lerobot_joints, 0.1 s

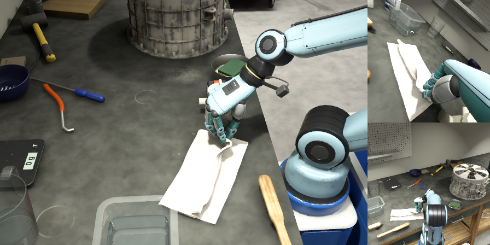R joints 29 -56 37 137 39 40 -68, 507 -30 52, 1 0 -100, 97 24 0, 0, tips 18 45 149, 25 63 150, 5 60 150, -14 57 145, -33 60 130. Camera 641 765 781, -3 -76 -65, -100 5 -1
{"j1.pos": 28.5, "j2.pos": -56.1, "j3.pos": 36.5, "j4.pos": 136.7, "j5.pos": 39.0, "j6.pos": 40.4, "j7.pos": -67.8, "grip.pos": 0, "thumb_x.pos": 18.1, "thumb_y.pos": 45.4, "thumb_z.pos": 149.2, "index_x.pos": 24.9, "index_y.pos": 63.1, "index_z.pos": 150.4, "middle_x.pos": 4.6, "middle_y.pos": 59.8, "middle_z.pos": 149.9, "ring_x.pos": -14.5, "ring_y.pos": 57.2, "ring_z.pos": 144.8, "little_x.pos": -33.1, "little_y.pos": 60.0, "little_z.pos": 130.1}

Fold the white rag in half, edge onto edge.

{"j1.pos": 34.0, "j2.pos": -59.8, "j3.pos": 40.3, "j4.pos": 137.2, "j5.pos": 41.8, "j6.pos": 45.1, "j7.pos": -77.2, "grip.pos": 0, "thumb_x.pos": 20.5, "thumb_y.pos": 70.4, "thumb_z.pos": 140.1, "index_x.pos": 23.5, "index_y.pos": 46.5, "index_z.pos": 144.6, "middle_x.pos": 5.1, "middle_y.pos": 53.4, "middle_z.pos": 146.6, "ring_x.pos": -14.5, "ring_y.pos": 57.1, "ring_z.pos": 144.8, "little_x.pos": -33.1, "little_y.pos": 60.0, "little_z.pos": 130.1}
